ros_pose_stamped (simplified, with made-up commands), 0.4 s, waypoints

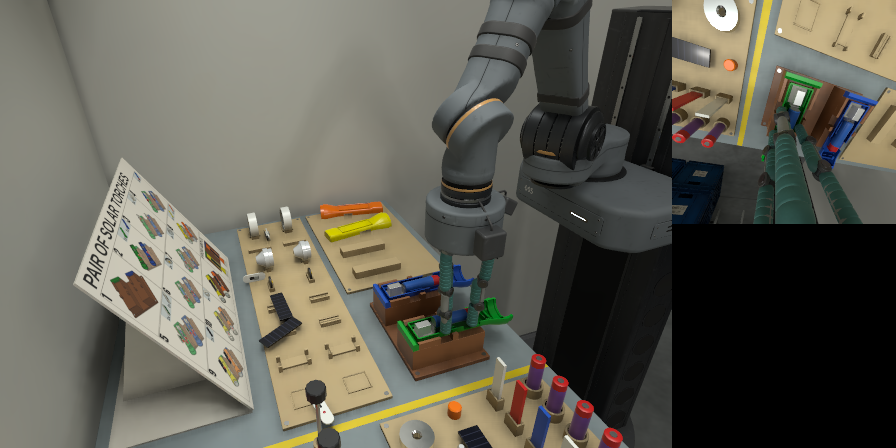R 459 195 874, -1 0 -100, 86 -51 0, 36. Base. Camera 768 640 1324, -25 -84 -48, -95 31 -6
pose: {position: {x: 0.4588, y: 0.1945, z: 0.8741}, orientation: {x: -0.870, y: -0.492, z: 0.003, w: 0.001}}
gripper: {position: 0.0355}
base: {forward: 0.0000, left: 0.0000, turn_left: 0.000}

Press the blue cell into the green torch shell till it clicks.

pose: {position: {x: 0.4585, y: 0.1851, z: 0.8909}, orientation: {x: -0.870, y: -0.493, z: 0.003, w: 0.001}}
base: {forward: 0.0000, left: 0.0007, turn_left: 0.000}
